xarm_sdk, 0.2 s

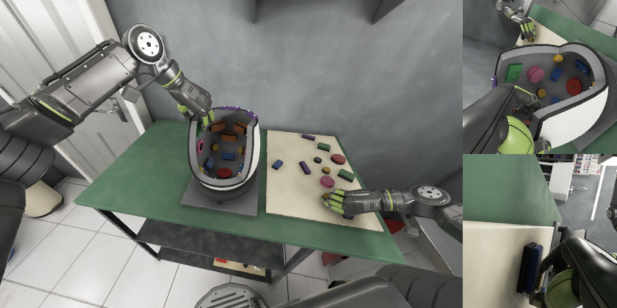R 307 -428 23, 80 19 -57, -23 97 0, 11, tips 15 29 124, 15 66 125, 7 43 72, -10 40 64, -21 39 57. L 534 -21 250, 42 2 -91, 46 86 22, 26, tips 10 -22 123, 25 -64 126, 3 -63 126, -10 -43 56, -22 -41 51. Base. Camera 103 -22 507, 71 -18 -68, -24 -97 0
right.set_servo_cartesian([307.3, -428.1, 23.0, 180.0, 55.2, -166.8])
right.set_gripper_position(94)
right.move_thumb(15.3, 28.8, 123.6)
right.move_index(15.3, 65.6, 124.6)
right.move_middle(6.6, 43.3, 71.6)
right.move_ring(-9.7, 40.2, 63.9)
right.move_little(-20.9, 38.8, 57.3)
left.set_servo_cartesian([534.0, -21.4, 249.9, 166.1, 20.7, 147.1])
left.set_gripper_position(230)
left.move_thumb(9.9, -22.5, 123.2)
left.move_index(25.4, -63.6, 125.7)
left.move_middle(3.2, -63.3, 125.7)
left.move_ring(-10.2, -42.7, 55.7)
left.move_little(-21.8, -41.4, 51.2)
base.move(0.0, 0.0, 0.0)

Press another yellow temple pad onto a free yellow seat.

right.set_servo_cartesian([307.2, -428.3, 22.9, 180.1, 55.3, -166.7])
right.set_gripper_position(0)
right.move_thumb(18.3, 59.8, 110.6)
right.move_index(20.3, 34.6, 111.6)
right.move_middle(6.6, 43.3, 68.6)
right.move_ring(-9.7, 40.2, 60.9)
right.move_little(-19.9, 39.8, 54.3)
left.set_servo_cartesian([532.5, -23.0, 247.7, 165.9, 20.5, 146.6])
left.set_gripper_position(98)
left.move_thumb(20.9, -76.2, 93.6)
left.move_index(20.3, -39.6, 115.7)
left.move_middle(5.3, -38.7, 112.7)
left.move_ring(-10.6, -42.1, 55.8)
left.move_little(-21.1, -40.6, 52.1)
base.move(-0.2, -0.1, 0.0)
